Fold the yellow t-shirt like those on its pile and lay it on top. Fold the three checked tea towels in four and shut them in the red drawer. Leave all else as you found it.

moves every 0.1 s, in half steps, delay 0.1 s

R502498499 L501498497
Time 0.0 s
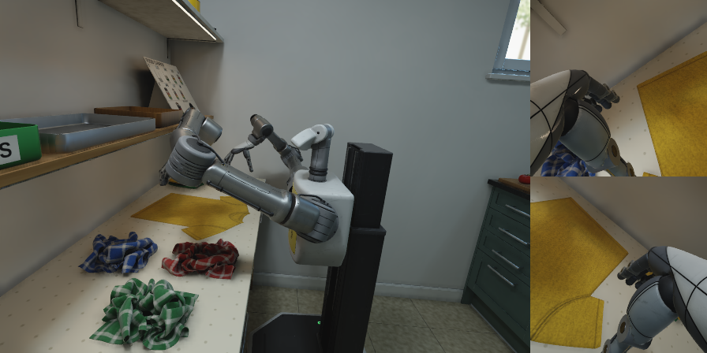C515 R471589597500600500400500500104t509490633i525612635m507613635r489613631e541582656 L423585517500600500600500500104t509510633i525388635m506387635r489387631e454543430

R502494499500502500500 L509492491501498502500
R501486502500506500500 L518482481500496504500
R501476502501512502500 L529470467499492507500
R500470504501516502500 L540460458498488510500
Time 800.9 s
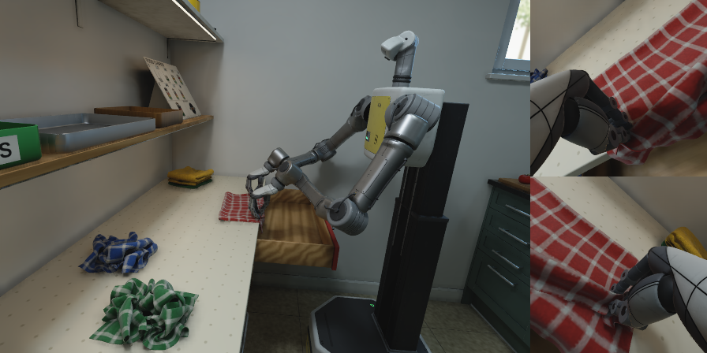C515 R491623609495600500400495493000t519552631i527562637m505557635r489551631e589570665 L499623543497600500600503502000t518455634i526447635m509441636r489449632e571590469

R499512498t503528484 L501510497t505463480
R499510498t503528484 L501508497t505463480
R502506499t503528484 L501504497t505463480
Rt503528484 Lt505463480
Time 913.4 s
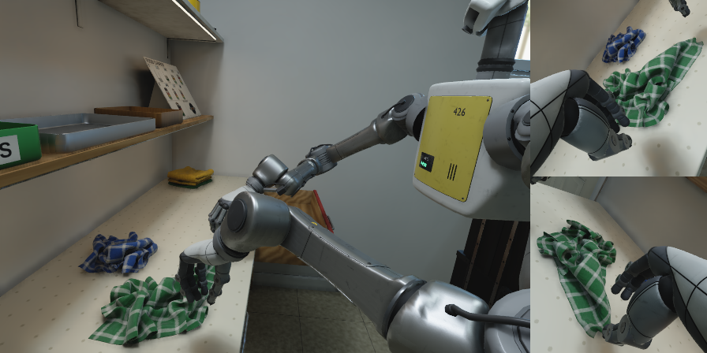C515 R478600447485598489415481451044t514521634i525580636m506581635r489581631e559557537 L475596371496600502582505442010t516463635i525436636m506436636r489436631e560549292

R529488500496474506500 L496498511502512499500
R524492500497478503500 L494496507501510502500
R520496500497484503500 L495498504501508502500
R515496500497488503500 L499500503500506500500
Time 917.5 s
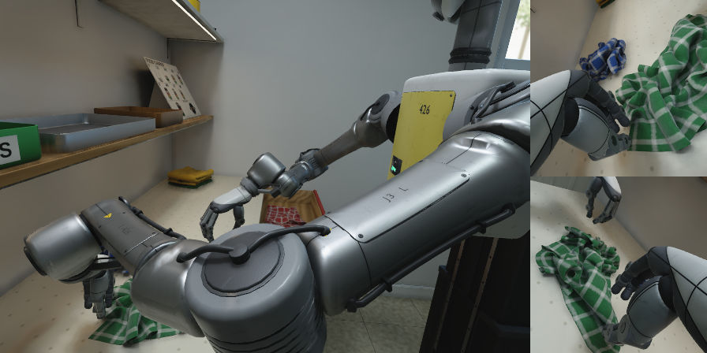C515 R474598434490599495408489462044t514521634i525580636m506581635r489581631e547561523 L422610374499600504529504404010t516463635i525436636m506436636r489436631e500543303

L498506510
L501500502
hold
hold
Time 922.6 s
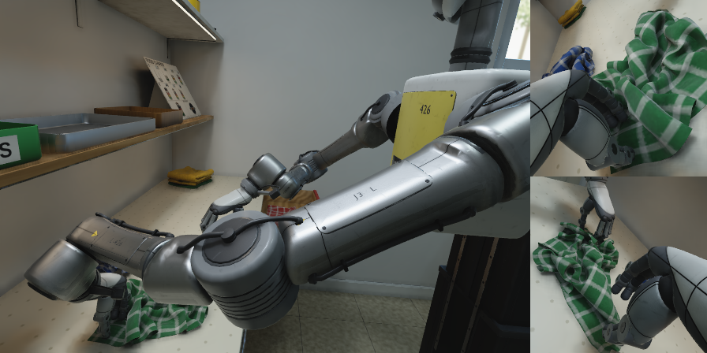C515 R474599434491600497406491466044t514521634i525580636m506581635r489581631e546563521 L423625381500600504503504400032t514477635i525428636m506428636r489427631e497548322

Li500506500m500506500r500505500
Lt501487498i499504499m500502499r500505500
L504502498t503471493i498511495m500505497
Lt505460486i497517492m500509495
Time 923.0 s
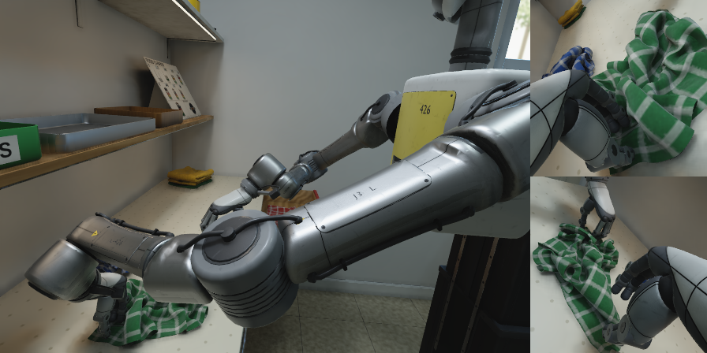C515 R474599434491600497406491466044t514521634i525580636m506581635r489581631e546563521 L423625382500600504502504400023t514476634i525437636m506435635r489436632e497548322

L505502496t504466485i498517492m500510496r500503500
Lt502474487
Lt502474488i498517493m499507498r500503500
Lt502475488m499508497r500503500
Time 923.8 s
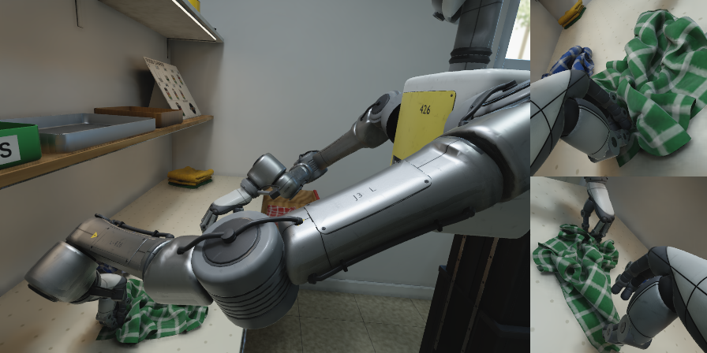C515 R474599434491600497406491466044t514521634i525580636m506581635r489581631e546563521 L423626382500600504502504400000t518456631i525442634m506442633r489444632e497549322

Lt500491498i498508498m500504500r500501500
Lt500494499i498507498m500503500
L504504498t500496500i498506499r500501500
L504504498t500498500i499505499m500502500r500502500
Lt499500500i499504499
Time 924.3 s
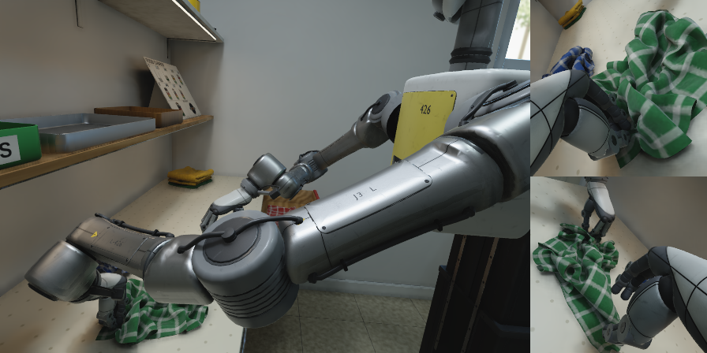C515 R474599434491600497406491466044t514521634i525580636m506581635r489581631e546563521 L423625382500600504502504400000t517457633i525443635m506442635r489446631e497548322

Lr500502500
Lt499500500i500502499
Lt500501501i500501500
Lm500500501
Lt500501500
hold
Lt500497499i500502499m500501500
Lt501485496i498508497m500504499
Lt503473488i497515493m500508496
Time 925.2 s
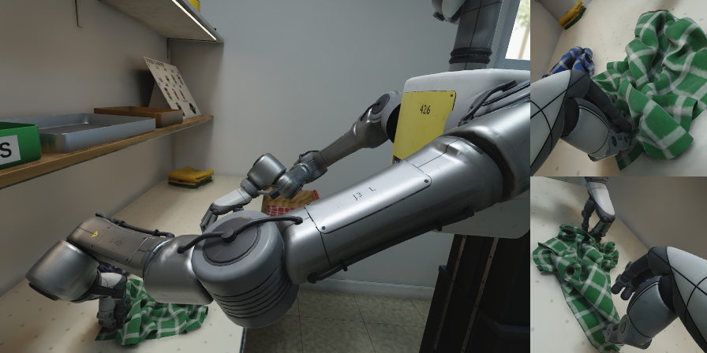C515 R474599434491600497406491466044t514521634i525580636m506581635r489581631e546563521 L423625382500600504502504400000t517460633i525445635m506444635r489448631e497549322

Lt504465482i495520490m500510495
Lt504465482i494520490m499511495
Lt504466482
Lt504466482i493520490m499511495
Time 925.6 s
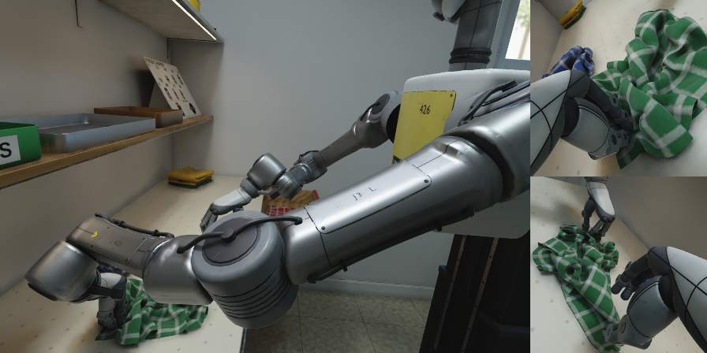C515 R474599434491600497406491466044t514521634i525580636m506581635r489581631e546563521 L423625382500600504502504400000t517457633i527446635m507445634r489448631e497549322

Lt504466482i493521490
Lt504466482
Lt504466482i493522489m499510495
Lt504465481
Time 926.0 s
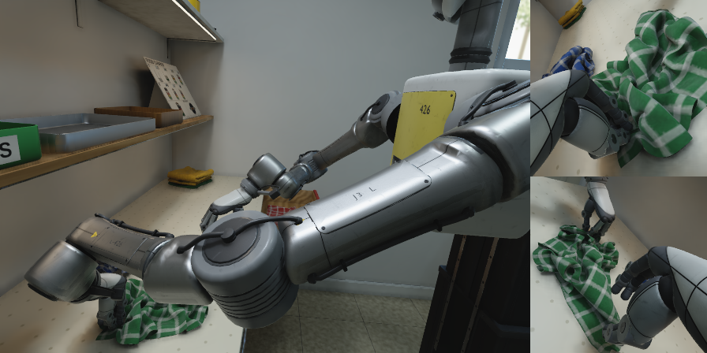C515 R474599434491600497406491466044t514521634i525580636m506581635r489581631e546563521 L423625382500600504503504400000t517457633i527446635m506447634r489448631e497548322

Lt504465482
Lt504465482
Lt504465482
L504496498t504465481
L505488496500498500500t504466481
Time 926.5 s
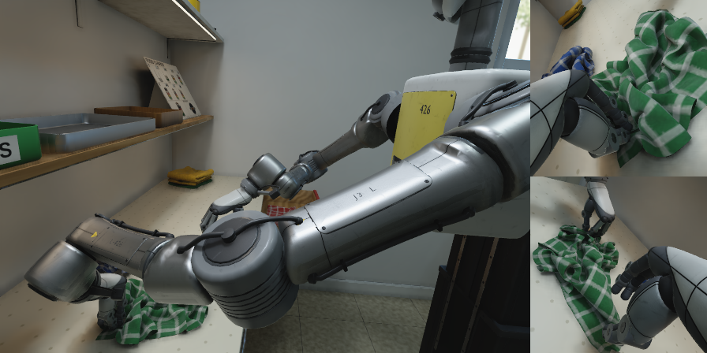C515 R474599434491600497406491466044t514521634i525580636m506581635r489581631e546563521 L423625382500600504503504400000t518456633i526445636m503450633r489449631e497548322

L505478491500496500500t504467482i493523489
L509466487500494500500t504467482
R504498498 L509456481500490500500t504467482
L512458473500486500500t504466482
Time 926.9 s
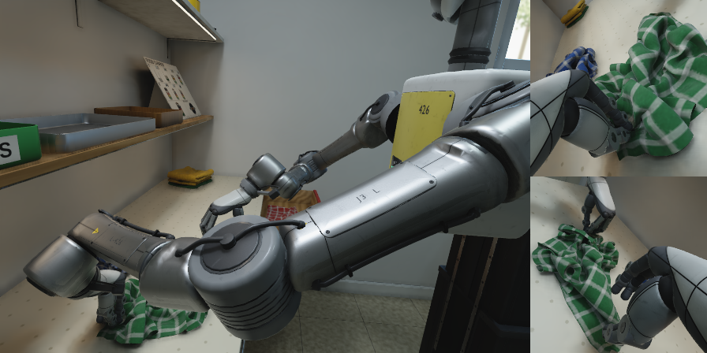C515 R474599434491600497406491466044t514521634i525580636m506581635r489581631e546563521 L424621380500600503505503400000t518455633i526445636m503450633r489450631e498548316

L512466464500482500500t504466482
L512474455502478499500t504466482
L514478448502476499500t504466481i493523488
L516482442500476500500t504467482i492525488
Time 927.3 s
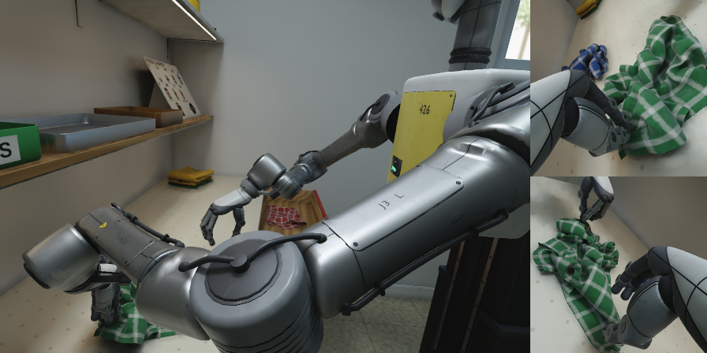C515 R474599434491600497406491466044t514521634i525580636m506581635r489581631e546563521 L426614373500600503518503402000t518454633i527444636m503450633r489450631e502546303

R502498499502500499500 L514484439500476500500t504468482e527488439
L517490442500474500500t504468482m502508496
R502498499500500500500 L516494442500474500500t504469482
L517496446500474500500t504469483
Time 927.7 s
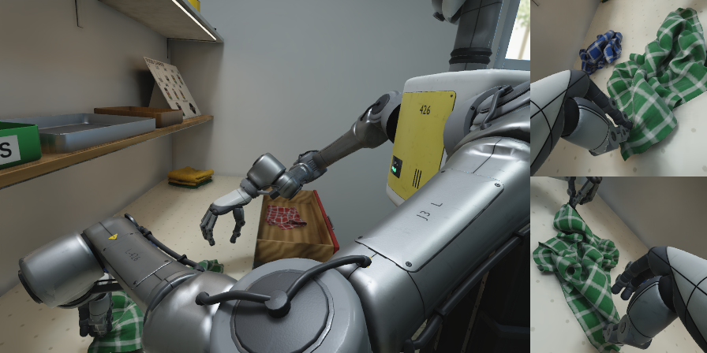C515 R474599434492600497406491466044t514521634i525580636m506581635r489581631e546562521 L429611360499600503537503407000t518452632i527443637m504449633r489449631e509544288

L523500450500474500500t504469482
L526502451500474500500t504469482
L528502450500472500500t504469482
L530502451500472500500t504469482
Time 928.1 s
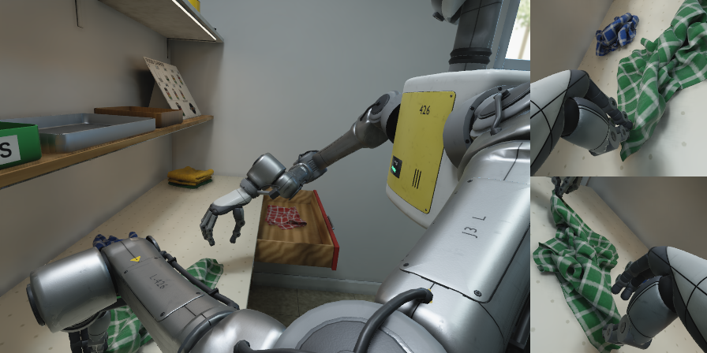C515 R474599434492600497406491466044t514521634i525580636m506581635r489581631e546563521 L432611350498600503552503415000t518452632i527443637m504449634r489449631e517544277

L531504453500474500500t504469482
L532504455500474500500t504469482
L535506456500472500500t504469482
L536506457500472500500t504469482
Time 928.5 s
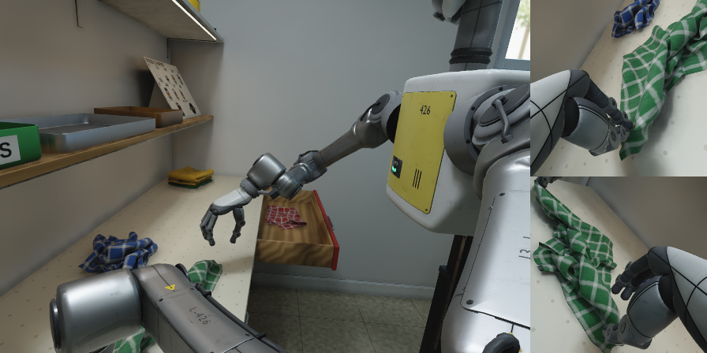C515 R474599434492600497406491466044t514521634i525580636m506581635r489581631e546563521 L439611338498600503571503429000t518452632i527443637m504449634r489449631e528546268

L535504460500474500500t504469482
L534504463498474501500t504469482
L535506466498472501500t504469483
L538506467500472500500t504469483
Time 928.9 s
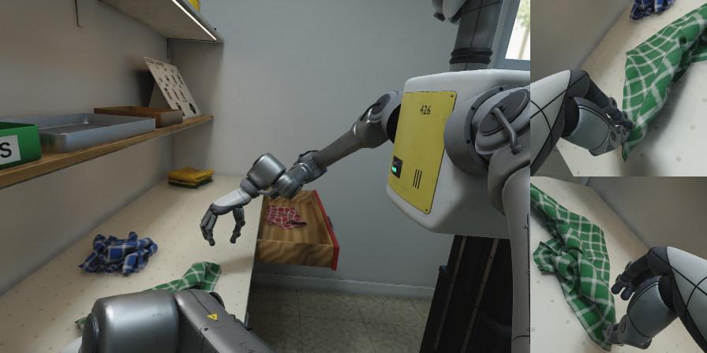C515 R474599434492600497406491466044t514521634i525580636m506581635r489581631e546563521 L446613329497600502584504445000t518452632i527443637m504449634r489449631e539550263

L537506470500474500500t504469483
L537506470500472500500t504469483
L540506471500472500500t504469483m501509495
L541508475498474501500t504469483
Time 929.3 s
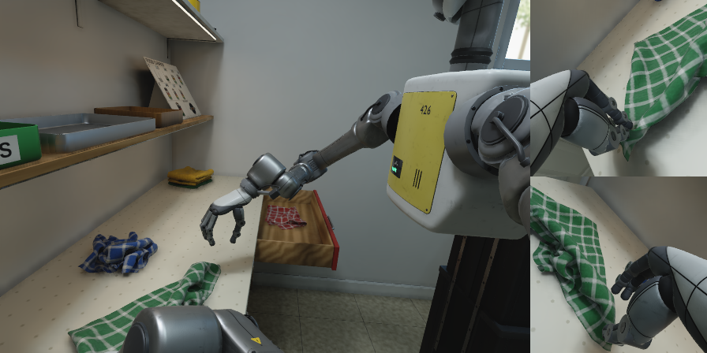C515 R474599433492600497406491466044t514521634i525580636m506581635r489581631e546563521 L454614322497600502593504464000t518452632i527442637m504449634r489449631e550555260

L540508477498474501500t504469482
L537506481499476498500t504469482
L532506483499480498500t504469482
L525506487498484501500t504469483
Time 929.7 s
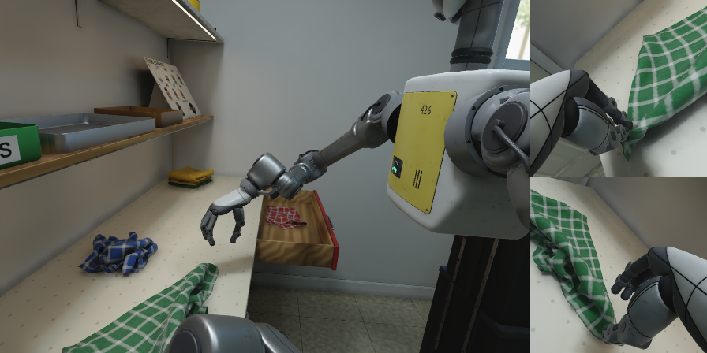C515 R475599433492600497406491466044t514521634i525580636m506581635r489581631e546563521 L462616317496600501598504483000t518452632i527442637m504449634r489449631e560559259

L517502494498490501500t504469483
L510500498t504469483
L504500500499498498500t504469482
Lt504469482
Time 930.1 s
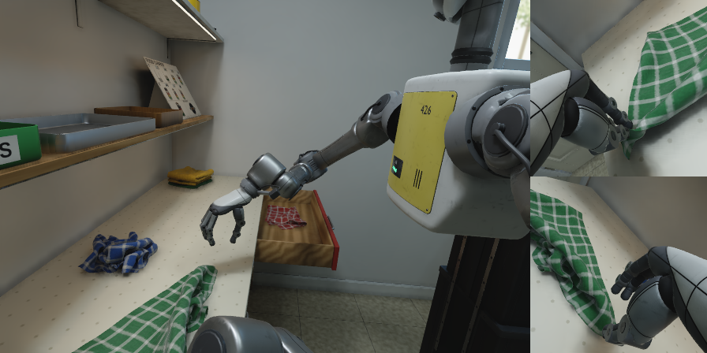C515 R474599433492600497406491466044t514521634i525580636m506581635r489581631e546563521 L466617315496600500599504491000t518451632i527442637m504449634r489449631e564562260

Lt504469482
Lt504469483
Lt504469483
L493496499t504469482
L479494498501502502500t504469482
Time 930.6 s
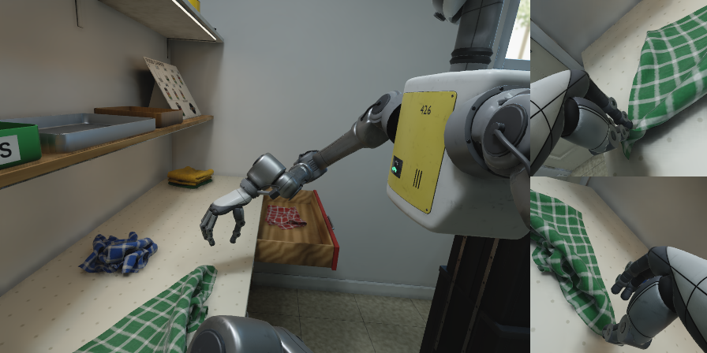C515 R474599433492600497406491466044t514521634i525580636m506581635r489581631e546563521 L466617315497600500600503491000t518451632i527442637m504449634r489449631e564562260

L464492499501504502500t504469482
L451490498499506503500t504469482
L442490498499508503500t504469482e449484508
L437492498501508502500t504469482
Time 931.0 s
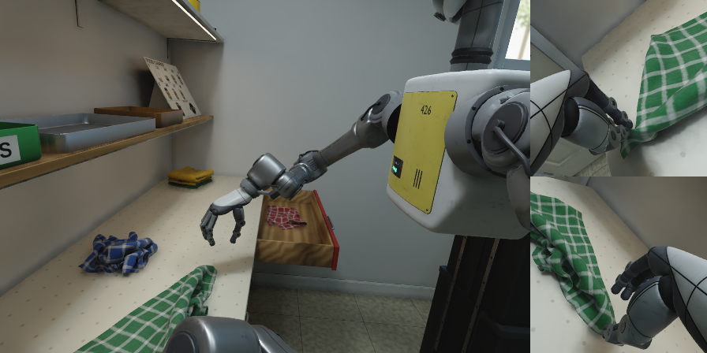C515 R474599433492600497406491466044t514521634i525580636m506581635r489581631e546563521 L458616314496600500599504488000t518451632i527442637m504449634r489449631e559561261

L435494497501508502500t504469482
L434494499501508502500t504469482
L435494501499508503500t504469482
L435496501499510503500t504469482
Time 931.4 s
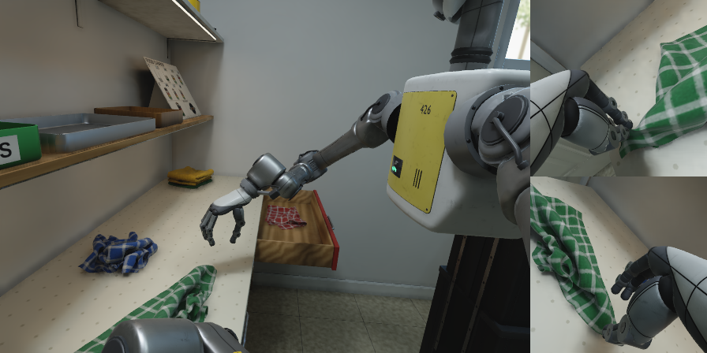C515 R474599433492600497406491466044t514521634i525580636m506581635r489581631e546562521 L444615314496600501598505482000t518451632i527442637m504449634r489449631e547558264

L436500505501510502500t504469482
L437504507501510502500t504469482
L436508509500510504500t504469483
L436512514500510504500t504469483
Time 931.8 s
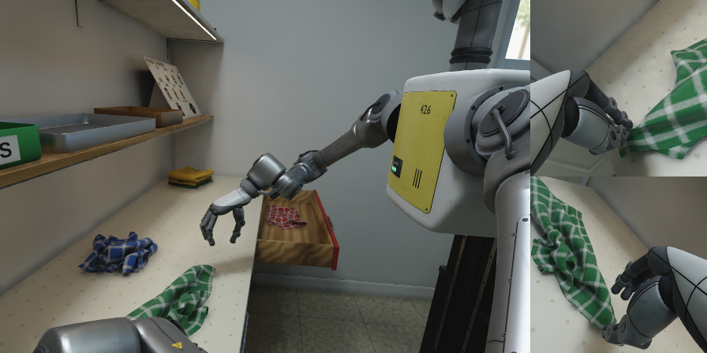C515 R474599433492600497406491466044t514521634i525580636m506581635r489581631e546562521 L429616315495600502597505475000t518451632i527443637m504449634r489449631e535556269

L441514516499510503500t504469482i491527487
L450514516499508503500t504469482
L462512513499506503500t504469482
L474508510501504502500t504469482
